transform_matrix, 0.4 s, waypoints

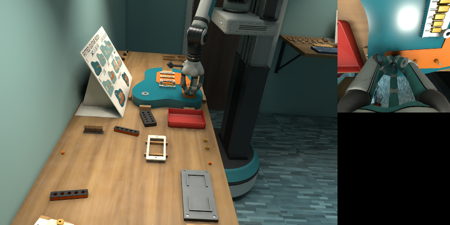R 363 482 62, 1 0 -100, -87 -50 -1, 9, tips 0 -13 147, 9 -3 149, 7 10 147, -7 10 147, -12 -4 147. Base. Camera 600 1634 600, -11 -87 -49, -99 9 7
matrix: 0.500 -0.866 0.008 0.363 -0.866 -0.500 -0.002 0.482 0.005 -0.006 -1.000 0.062; gripper: 0.009; thumb: 0.000 -0.013 0.147; index: 0.009 -0.003 0.149; middle: 0.007 0.010 0.147; ring: -0.007 0.010 0.147; little: -0.012 -0.004 0.147
base: 0.000 0.000 0.000

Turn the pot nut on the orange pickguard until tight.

matrix: -0.327 -0.945 0.006 0.362 -0.945 0.327 -0.001 0.481 -0.001 -0.006 -1.000 0.059; gripper: 0.000; thumb: 0.000 -0.005 0.143; index: -0.001 0.000 0.140; middle: -0.002 -0.001 0.140; ring: 0.001 -0.001 0.140; little: 0.001 0.000 0.141
